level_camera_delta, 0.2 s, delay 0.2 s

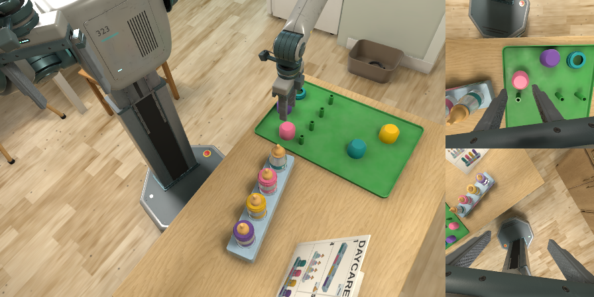R -379 453 475, 0 100 0, -99 1 -17, 128. L 93 856 717, 0 100 -1, 50 1 87, 56. Base. Camera 998, -12 82 56, 99 14 0

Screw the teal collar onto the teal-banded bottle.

R500500500500500500500 L524521567501458500500 B500500500
